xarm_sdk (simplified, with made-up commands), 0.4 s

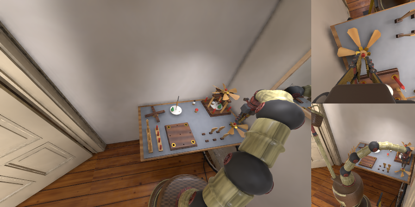R 573 -495 98, 1 -1 -100, 4 100 -1, 13. Base. Camera 59 187 826, 69 2 -72, 2 -100 0
arm.set_servo_cartesian([573.4, -495.0, 98.0, -179.6, 0.3, 177.8])
arm.set_gripper_position(84)
base.move(0.0, 0.0, 0.0)

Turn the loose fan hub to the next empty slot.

arm.set_servo_cartesian([572.4, -494.0, 89.5, -179.7, 0.4, 177.7])
arm.set_gripper_position(193)
base.move(0.1, 0.0, 0.0)
